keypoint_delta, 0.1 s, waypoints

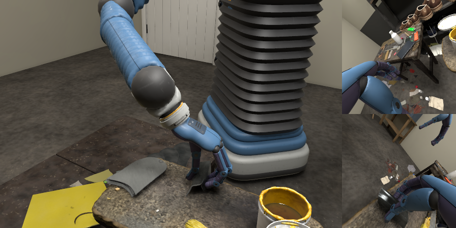R 72 435 556, 3 100 0, 96 -3 -26, 34, tips 15 16 144, 22 65 142, 6 66 141, -10 62 138. L 445 280 511, 0 100 0, -21 0 98, 116, tips 15 27 139, 23 -111 142, 6 -111 142, -11 -112 137. Camera 458, 0 45 89, 100 -1 0

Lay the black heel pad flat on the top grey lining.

R478464505518499495480500505t500509500i500494499m500496499r500499499 L500500500500500500500500500
